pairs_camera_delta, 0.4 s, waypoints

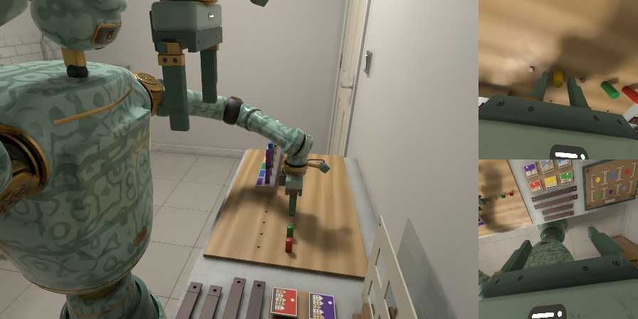R -56 -70 407, 0 90 43, -20 43 -88, 110. L 164 145 958, 1 90 43, -19 43 -88, 38. Base. Camera 590, -1 -90 -43

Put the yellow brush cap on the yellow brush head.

R: position x=+0 y=+0 z=+0 | L: position x=+0 y=+4 z=+2 rotation rx=+0.0 ry=+0.0 rz=-0.1 | base forward=+0 left=+0 turn_left=+0.0
